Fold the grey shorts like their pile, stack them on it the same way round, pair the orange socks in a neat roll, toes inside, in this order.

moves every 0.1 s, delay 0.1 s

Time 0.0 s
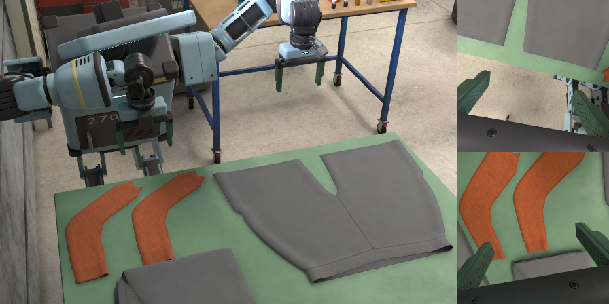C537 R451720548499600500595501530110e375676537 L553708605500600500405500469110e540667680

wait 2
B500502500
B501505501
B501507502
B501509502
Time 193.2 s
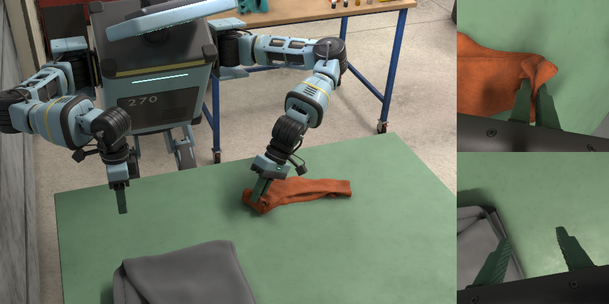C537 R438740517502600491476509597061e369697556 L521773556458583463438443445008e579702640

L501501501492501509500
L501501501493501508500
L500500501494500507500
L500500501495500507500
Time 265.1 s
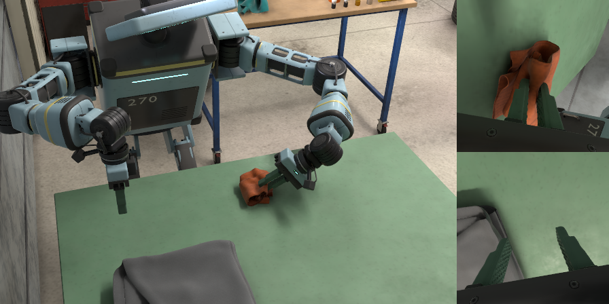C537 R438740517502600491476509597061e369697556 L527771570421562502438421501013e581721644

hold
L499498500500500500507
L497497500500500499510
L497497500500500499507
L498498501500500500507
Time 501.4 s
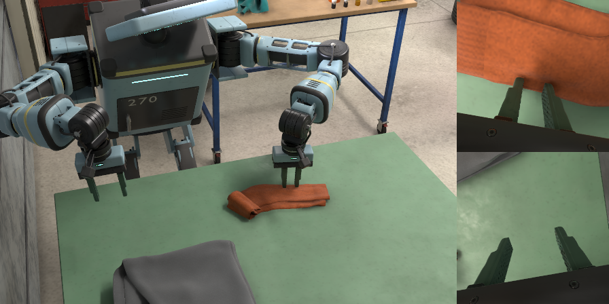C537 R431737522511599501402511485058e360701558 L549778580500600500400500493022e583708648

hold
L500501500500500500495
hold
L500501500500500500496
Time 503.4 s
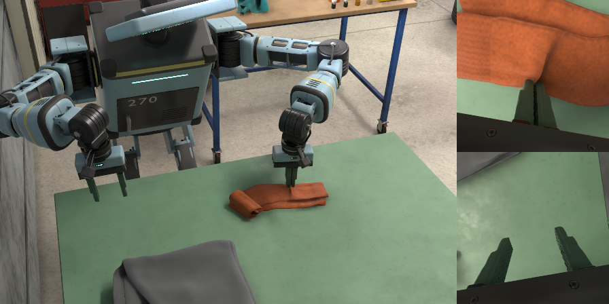C537 R431738522511599501402511485058e360701558 L548777580500600500400500493002e583707648

L498493498
L498497497
L497499495
L495500493500501500500
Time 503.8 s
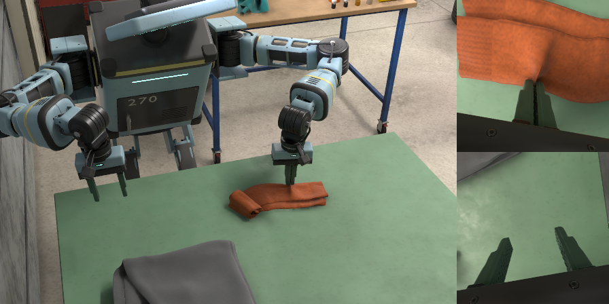C537 R431737522511599501402511485058e360701558 L548775579500600500400500493002e583706647

L494500491
L494500490
L494500491500501500500
L496500493
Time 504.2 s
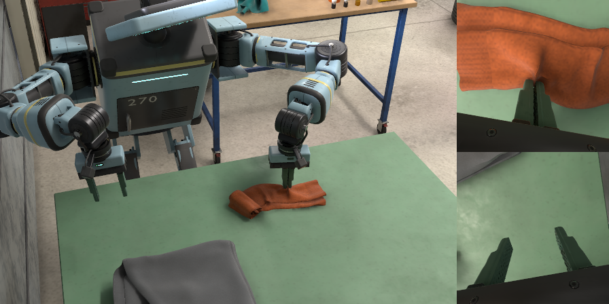C537 R431737522511599501402511485058e360701558 L545775575500600500400500494002e581706642

L498500495
L499501497
hold
L500501500
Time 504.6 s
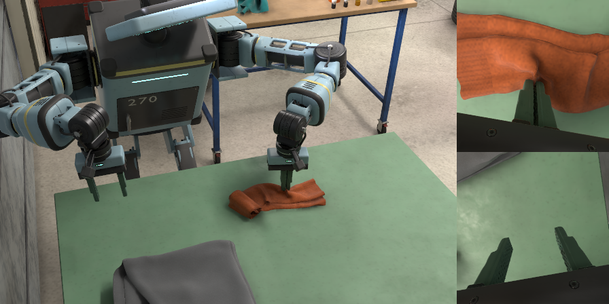C537 R431737522511599501402511485058e360701558 L544775573500600500400500495002e580706640

hold
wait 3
L499491499500501500500
L499482499500502500500
L499480499500502500500
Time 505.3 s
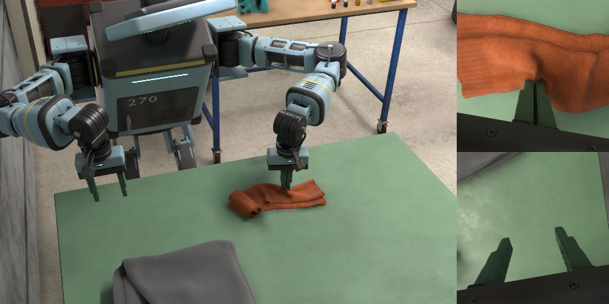C537 R431737522511599501402511485058e360701558 L544774573500600500400500495002e580705640

L499483498500502500500
L499487497500503500500
L499492496500503500500
L500496495500502500500
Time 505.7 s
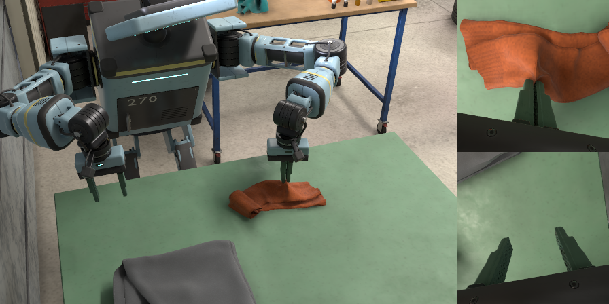C537 R431737522511599501402511485058e360701558 L544766572500600500400500499002e580703640

L501499494500502500500
L501500492500503500500
L501500490500503500500e495497492
L502500488500503500500e494496490
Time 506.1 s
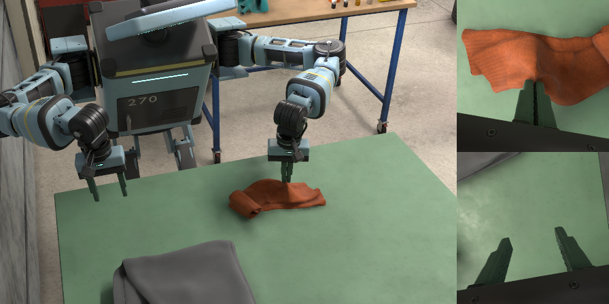C537 R431737522511599501402511485058e360701558 L544765569500600500400500503002e579702638

L503500487500503499500
L502500492500502499500
hold
hold
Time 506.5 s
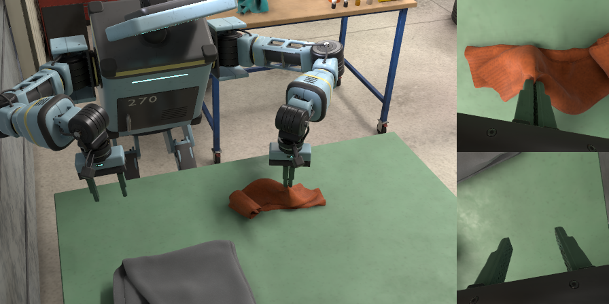C537 R431737522511599501402511485058e360701558 L545765565500600500400500507002e576701635

hold
L498496492
L496492484
L495491483
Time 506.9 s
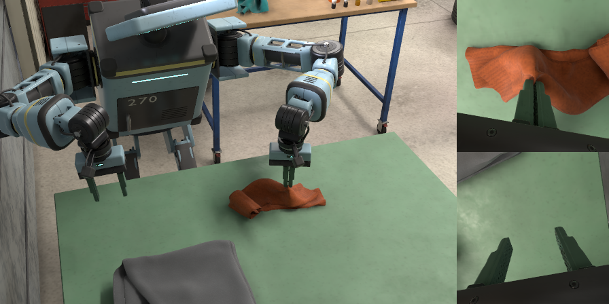C537 R431737522511599501402511485058e360701558 L545765563500600500400500507002e576701634

L496493486
L498495490
L499498493
L500501496
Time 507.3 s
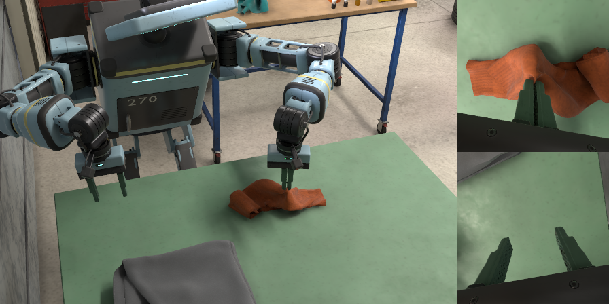C537 R431737522511599501402511485058e360701558 L543762557500600500400500507002e572700628

L500503498
L500504499
L500505500
L500506503
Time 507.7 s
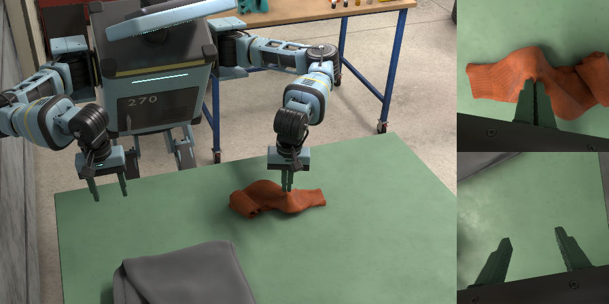C537 R431737522511599501402511485058e360701558 L543763556500600500400500507002e572701627

L500507507
L500507510500499501500
L500507513500498501500
L499508514500498500500
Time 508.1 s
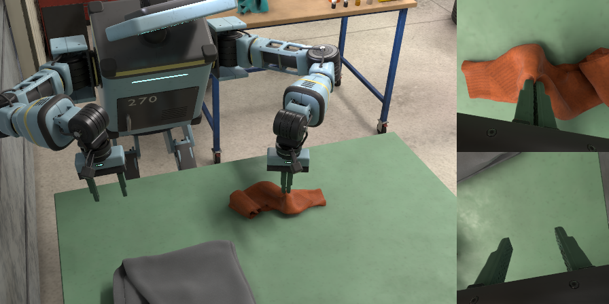C537 R431737522511599501402511485058e360701558 L543765559500600500400500506002e573702629

L499510515500498500500
L499511515500498500500e506500509
L499511514500498500500
L499509512500498500500
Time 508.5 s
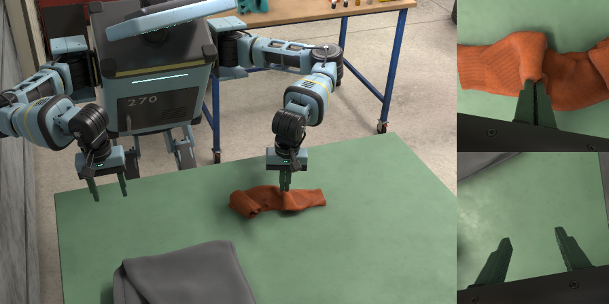C537 R431738522511599501402511485058e360701558 L543770565500600500400500503002e576703634

L499508511500498500500
L499508510500498500500
L499508509
L500508507501499500500
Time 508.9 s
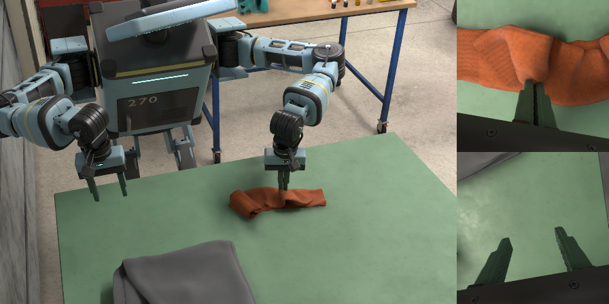C537 R431737522511599501402511485058e360701558 L542773570500600500400500500002e578704637

L500508506500499500500
L500505504500499500500
hold
hold
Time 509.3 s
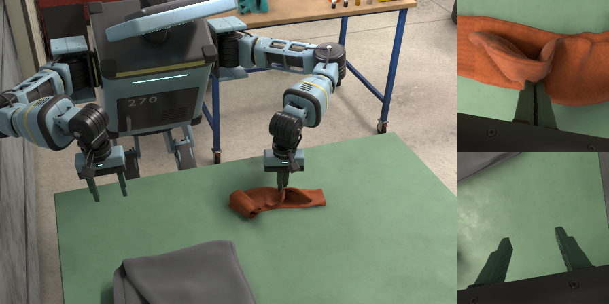C537 R431737522511599501402511485058e360701558 L542776573500600500400500498002e579706639

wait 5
L500501500
L500502500500500500510
L501502500500500500507
L502501500500500500511
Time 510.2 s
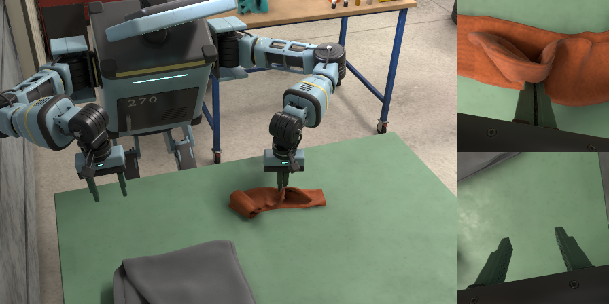C537 R431737522511599501402511485058e360701558 L542776573500600500400500498004e579706639

L503500500
L503500500500500500507
L504500500
L504499500
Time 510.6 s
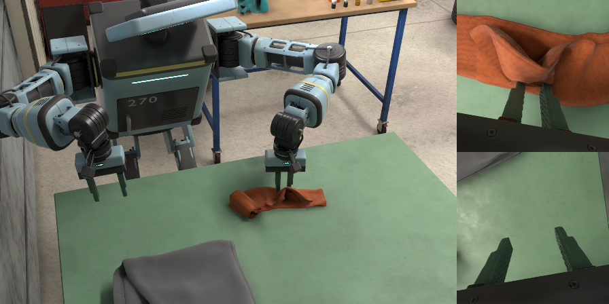C537 R431737522511599501402511485058e360701558 L543777573500600500400500498022e579706639

L503495501
L502491502500499500504
L501486502
L502482502500499500500
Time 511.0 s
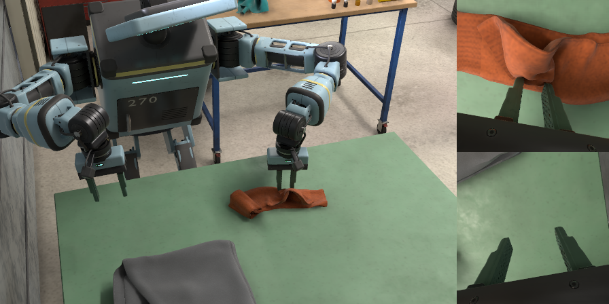C537 R431737522511599501402511485058e360701558 L544774573500600500400500498026e580705640

L503479501500499501500
L504479500500499502500
L505481499500499503500e501492505
L506483499500499504503e502493507
